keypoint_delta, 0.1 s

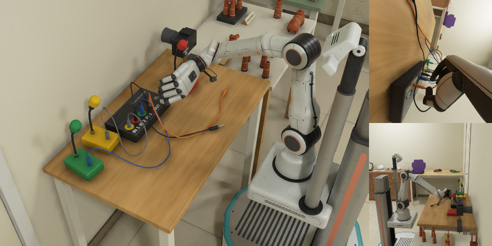R -113 1164 1403, -90 43 5, -8 -5 -100, 10, tips 25 44 155, 25 89 156, 9 62 105, -14 57 94, -31 56 84. Base. Camera 1266, 0 69 73, 100 0 0

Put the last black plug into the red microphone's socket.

R510498499500500505499500496t500499500i500501500m500500500r500500500l501500500 B500500500
